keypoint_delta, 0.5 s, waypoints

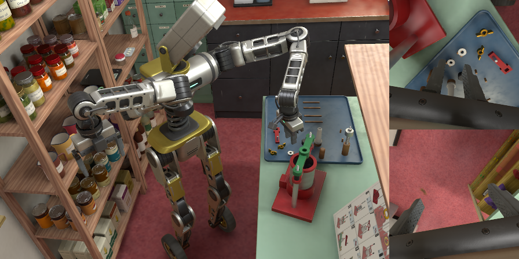R -356 760 767, 0 100 0, 80 0 60, 110. L 262 1019 1076, 12 99 7, -38 -2 93, 29. Base. Camera 2031, -7 65 75, 99 11 0

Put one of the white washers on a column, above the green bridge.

R500500500 L511578533500499499513497516
